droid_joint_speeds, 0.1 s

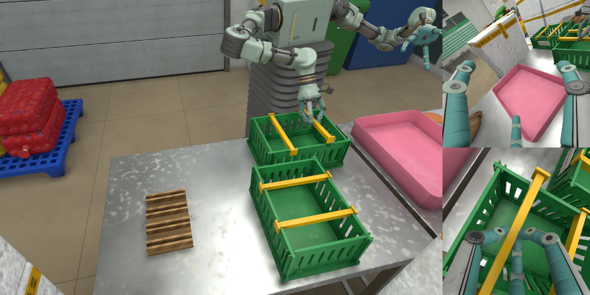R joints 96 47 -109 123 -152 85 -17, 530 -211 154, 52 -1 -85, -17 -98 -9, 10, tips 0 -21 147, 8 5 143, -6 6 144. L joints 26 58 3 122 -114 68 -113, 521 284 357, 73 -62 -29, -64 -77 2, 142, tips 0 82 147, 71 -41 147, -71 -41 147. Torso joints 384. Base. Camera 1189 -857 776, -70 27 -67, 37 93 -1

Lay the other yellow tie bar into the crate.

[-0.02, -0.03, 0.01, -0.09, 0.02, -0.04, -0.03, 1.00, 0.000, 0.000, 0.000, 0.000, 0.000, 0.000, 0.000, 0.000, 0.000, 0.00, 0.00, 0.00, 0.00, 0.00, 0.00, 0.00, 0.00, 0.000, 0.000, 0.000, 0.000, 0.000, 0.000, 0.000, 0.000, 0.000, 0.000, 0.000, 0.000, 0.00]
